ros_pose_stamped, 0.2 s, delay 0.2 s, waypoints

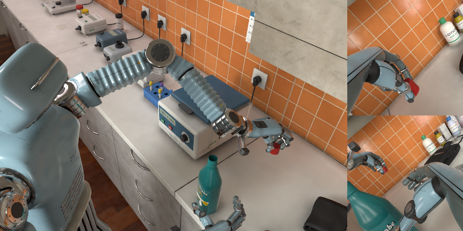R 532 42 158, -26 94 -20, 96 27 0, 108, tips 17 26 127, 25 155 127, 7 155 127, -11 157 123, -27 155 103. L 724 263 212, 18 8 -98, -89 -41 -20, 28, tips 16 -68 126, 26 -113 128, 6 -113 127, -11 -105 123, -28 -108 106. Camera 470 -483 972, -10 75 -66, 99 14 0
right_pose: {position: {x: 0.5323, y: 0.0416, z: 0.1580}, orientation: {x: -0.469, y: -0.618, z: -0.383, w: 0.502}}
right_gripper: {position: 0.1080}
right_thumb: {thumb_x: 0.0168, thumb_y: 0.0257, thumb_z: 0.1267}
right_index: {index_x: 0.0246, index_y: 0.1553, index_z: 0.1272}
right_middle: {middle_x: 0.0065, middle_y: 0.1550, middle_z: 0.1269}
right_ring: {ring_x: -0.0112, ring_y: 0.1565, ring_z: 0.1227}
right_little: {little_x: -0.0275, little_y: 0.1555, little_z: 0.1033}
left_pose: {position: {x: 0.7240, y: 0.2630, z: 0.2120}, orientation: {x: -0.837, y: 0.539, z: -0.053, w: 0.084}}
left_gripper: {position: 0.0278}
left_thumb: {thumb_x: 0.0164, thumb_y: -0.0685, thumb_z: 0.1265}
left_index: {index_x: 0.0255, index_y: -0.1126, index_z: 0.1275}
left_middle: {middle_x: 0.0060, middle_y: -0.1129, middle_z: 0.1275}
left_ring: {ring_x: -0.0114, ring_y: -0.1055, ring_z: 0.1229}
left_little: {little_x: -0.0277, little_y: -0.1080, little_z: 0.1062}

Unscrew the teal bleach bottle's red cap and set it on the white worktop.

right_pose: {position: {x: 0.5469, y: 0.0110, z: 0.1792}, orientation: {x: -0.465, y: -0.634, z: -0.364, w: 0.499}}
right_thumb: {thumb_x: 0.0172, thumb_y: 0.0224, thumb_z: 0.1258}
right_index: {index_x: 0.0246, index_y: 0.1555, index_z: 0.1271}
right_middle: {middle_x: 0.0064, middle_y: 0.1549, middle_z: 0.1266}
right_ring: {ring_x: -0.0111, ring_y: 0.1565, ring_z: 0.1228}
right_little: {little_x: -0.0283, little_y: 0.1563, little_z: 0.1023}
left_pose: {position: {x: 0.7609, y: 0.2870, z: 0.1221}, orientation: {x: -0.835, y: 0.540, z: -0.059, w: 0.087}}
left_gripper: {position: 0.0128}
left_thumb: {thumb_x: 0.0183, thumb_y: -0.0818, thumb_z: 0.1237}
left_index: {index_x: 0.0238, index_y: -0.0995, index_z: 0.1247}
left_middle: {middle_x: 0.0060, middle_y: -0.1048, middle_z: 0.1255}
left_ring: {ring_x: -0.0114, ring_y: -0.1053, ring_z: 0.1228}
left_little: {little_x: -0.0277, little_y: -0.1079, little_z: 0.1062}
